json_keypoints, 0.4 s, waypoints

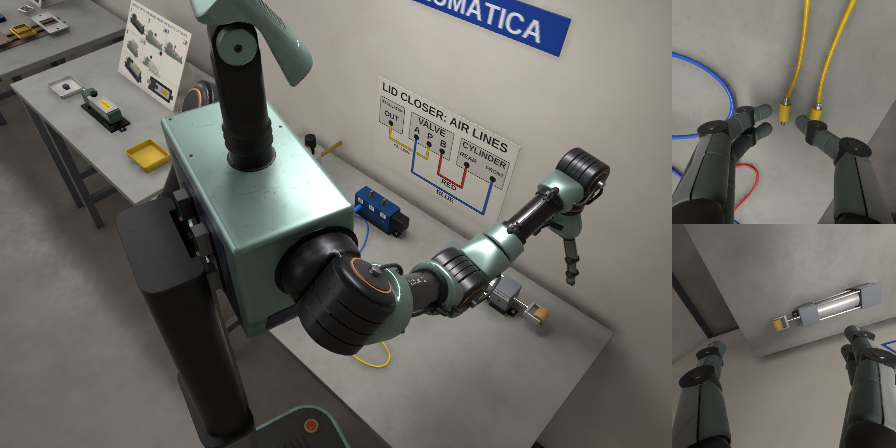R 621 -145 301, 0 0 -100, 0 100 0, 126, tips 0 -75 146, 12 74 147, -12 74 147. L 218 254 59, 0 1 -100, -92 -40 0, 25, tips 0 21 145, 12 -21 147, -12 -21 147. Base. Camera -118 -566 1173, 33 60 -73, 88 -48 -1
{"right": {"points": [621.6, -144.5, 421.0, 621.3, -217.6, 301.0, 621.4, -71.5, 300.9], "thumb": [0.0, -74.9, 145.6], "index": [11.5, 73.6, 146.7], "middle": [-11.5, 73.6, 146.7]}, "left": {"points": [217.7, 253.0, 178.9, 196.8, 244.9, 58.9, 238.3, 262.8, 59.0], "thumb": [0.0, 21.5, 145.2], "index": [11.5, -20.9, 146.7], "middle": [-11.5, -20.6, 146.5]}, "base": [0.0, 0.0, 0.000]}

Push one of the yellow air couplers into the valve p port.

{"right": {"points": [621.2, -144.7, 421.3, 620.9, -217.9, 301.4, 621.0, -71.8, 301.2]}, "left": {"points": [215.1, 255.7, 154.4, 193.9, 248.7, 34.3, 236.5, 264.0, 34.4], "thumb": [0.0, 21.2, 145.2], "index": [11.5, -21.5, 146.7], "middle": [-11.5, -21.2, 146.5]}, "base": [-0.1, -0.1, 0.000]}
